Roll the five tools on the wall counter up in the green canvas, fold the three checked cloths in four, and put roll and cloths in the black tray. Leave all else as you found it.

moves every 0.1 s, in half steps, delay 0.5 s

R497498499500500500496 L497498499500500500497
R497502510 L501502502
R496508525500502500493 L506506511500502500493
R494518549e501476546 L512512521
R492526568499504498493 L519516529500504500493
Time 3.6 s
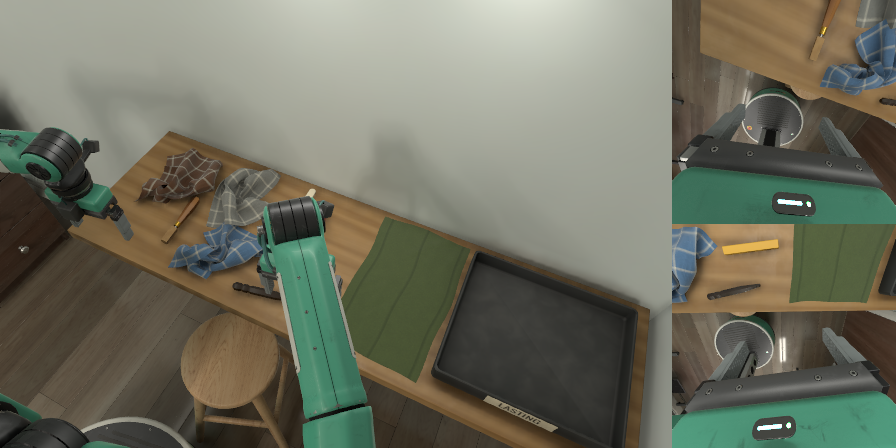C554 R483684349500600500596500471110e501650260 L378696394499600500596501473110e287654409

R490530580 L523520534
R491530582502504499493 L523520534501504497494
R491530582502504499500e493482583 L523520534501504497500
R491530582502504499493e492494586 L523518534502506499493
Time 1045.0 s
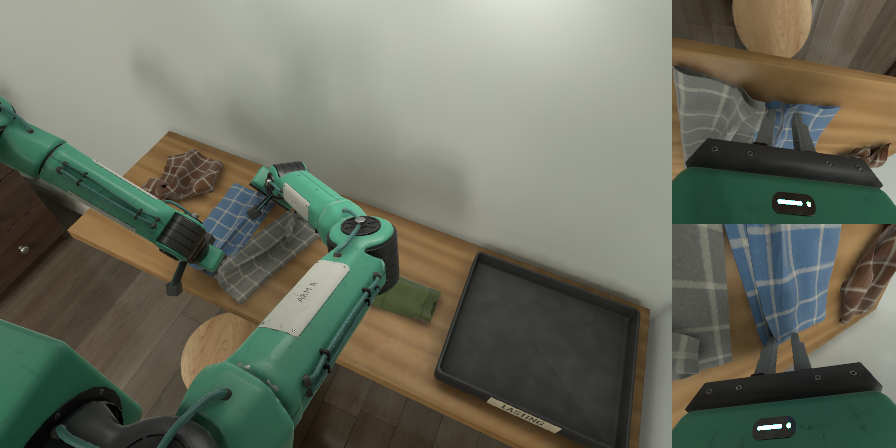C554 R452728444462580545422446530022e509642343 L426730394497595531410484540024e351628398

R518476485495500493509 L512474492500500500507
R529464479494500489500 L518464490499496498500
R530456477491500486503e519444506 L517462488498490494500
R531458472490502482500 L513462489496482489500
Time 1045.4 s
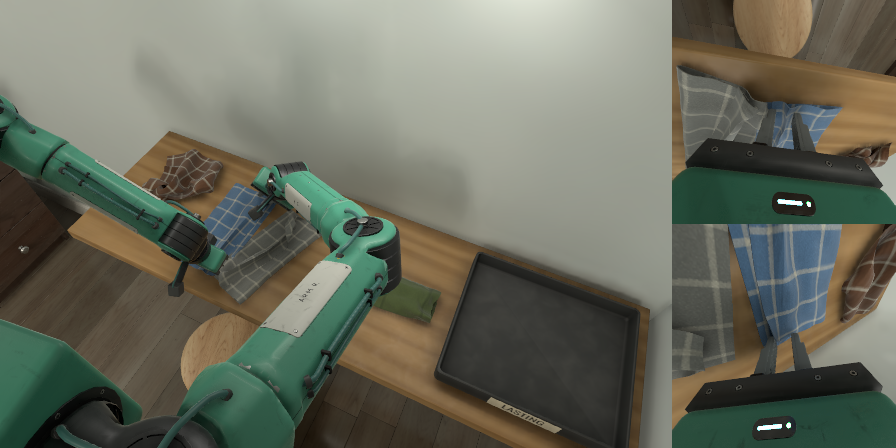C554 R453728444461580545422446530022e510642343 L426730394497595531410484540024e352628398

R529462473488502483500 L507464489493474486505
R524468472486500484500 L502468489492472484500
R524468472486500484505 L502470487492470484503
R521472469486500484500 L499476485492470484500
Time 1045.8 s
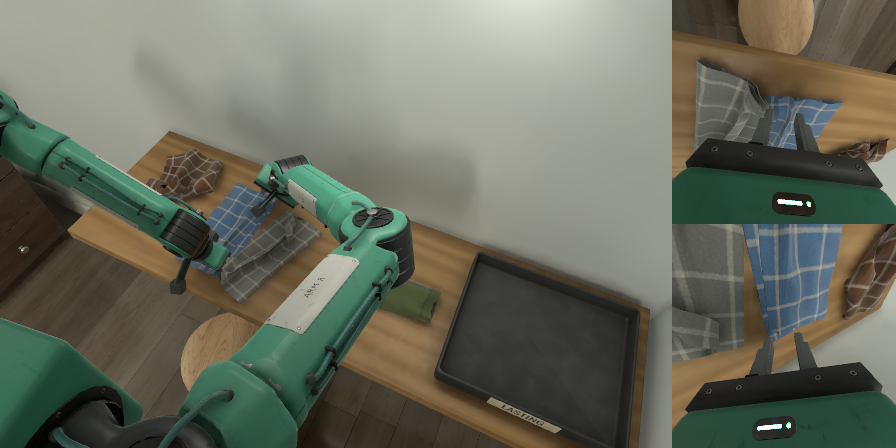C554 R457723441466584543419451532034e513637343 L429725393498595531409485538031e353627398

R521478469486500484500 L498478484492472484500
R515484471488500485500 L498484484493474486500
R510488475489500487503 L497488484493478487503
R505492479492500488500 L498492488497482491500
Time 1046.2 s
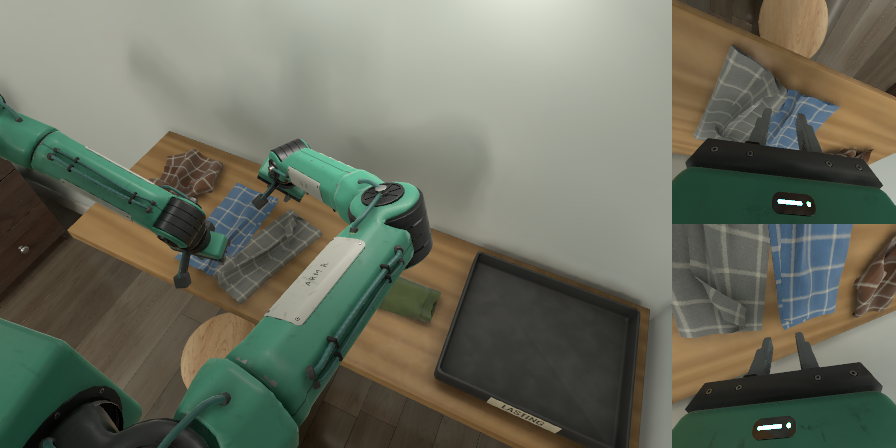C554 R463716436477591535414464536039e517625344 L431718391502596526402497522039e349625398

R504494486495502491500 L497494492497488492500
R502498493497500497500 L498498494
hold
R499498498500500500500
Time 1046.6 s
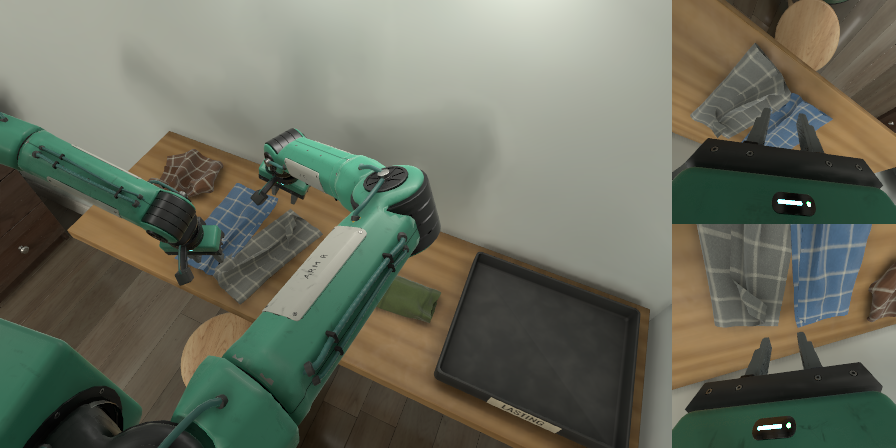C554 R467712430489596526410479539042e518616344 L431714387509597522400509500042e342627398

hold
hold
R501500496497502499500 L501500497503506501500
R500502494497506499500 L503502497503514501500
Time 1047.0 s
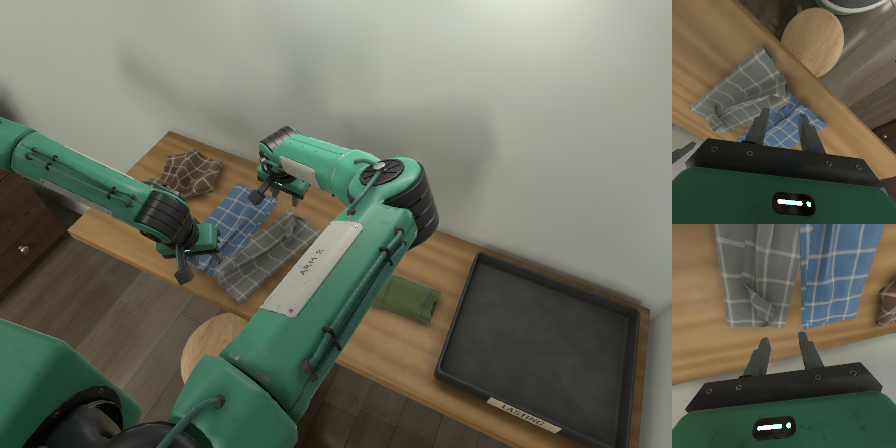C554 R468711428492597523410483539042e517615345 L430714387511597521401513494042e340628398

R501504491497510497500 L507504495503524503500e512486504
R502504489494514496500 L507506495503530503497
R502504489494514496500 L509506495505534502500
R502504489494514496503 L509506495505534502500
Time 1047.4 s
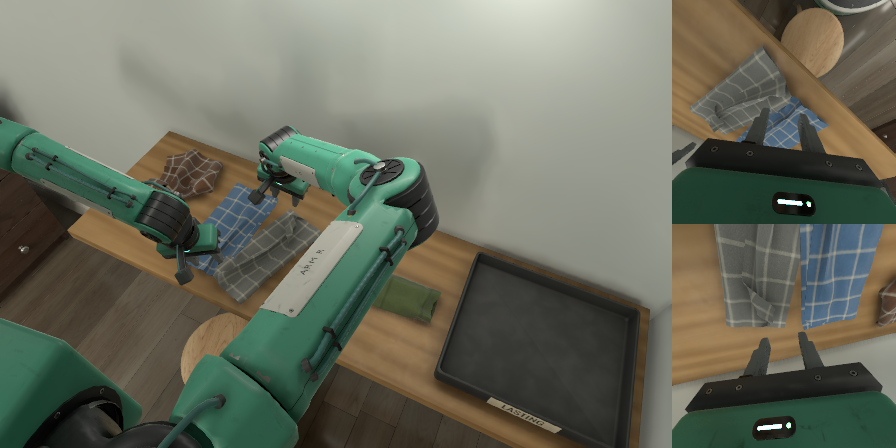C554 R468711428492597523410484540042e517615345 L430714387511597521401512495042e340628398

R502504489494514496500 L511506494506534504500
R504504488494514496500 L511506494506532504500
R504504488494514496500 L510506492505534502500
R502504489492514496500 L509506495503534503500
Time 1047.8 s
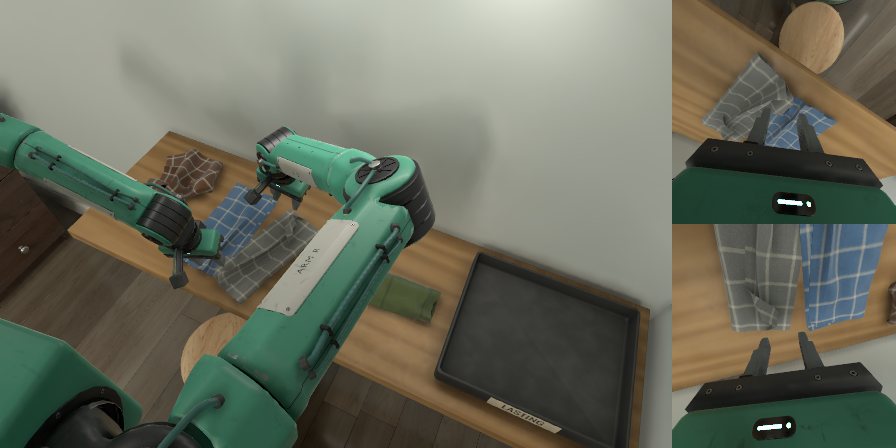C554 R469713427496598520413487547042e516615346 L432715386513597521401510513039e342626398

R500504489492514496500 L509506495503534503500
R502506489494514496500 L509506495506532504500
R505504490494512496500 L508506493505530502500
R503504490495510498500 L506504494503526503500
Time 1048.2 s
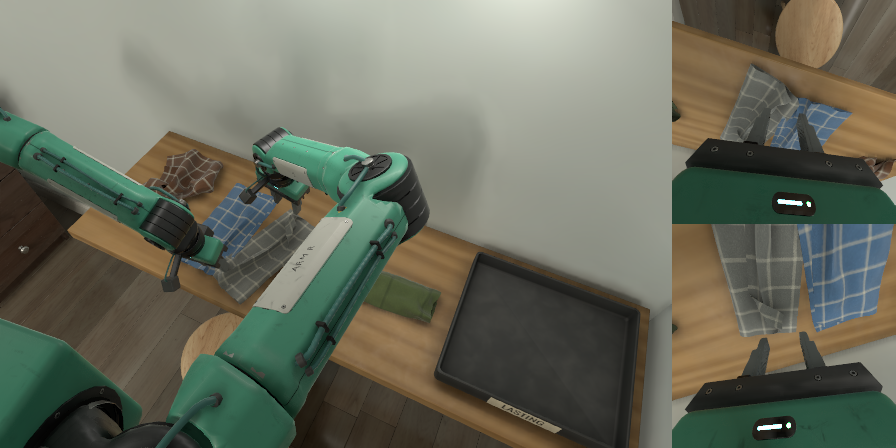C554 R470714425501599516418492556045e514615347 L434717385515596521407507537039e345625398

R501502491497508497500 L503502497503520501500
R499502492497506499500 L503502497503514501500
hold
R499498496500502500500
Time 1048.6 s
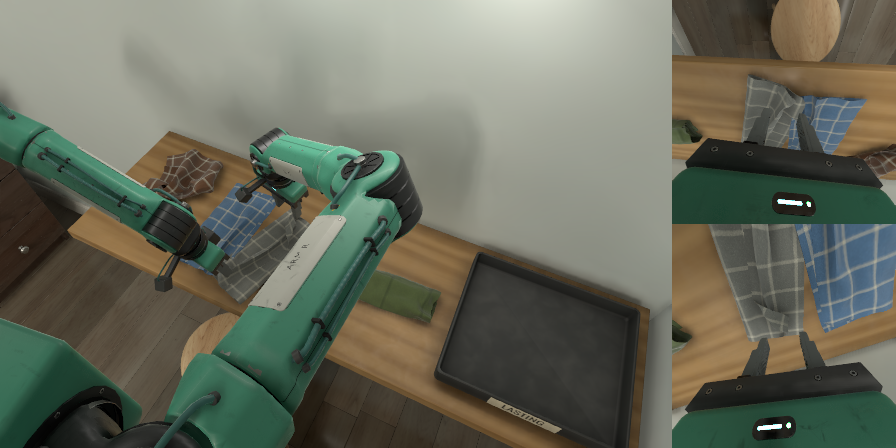C554 R470716423505599510424497565045e512615348 L436718384518596520419503559039e347623399

L499498498500500500500
hold
R499498498500498500500 L499498498500500500497
R499498498500492500500 L499498498500500500497
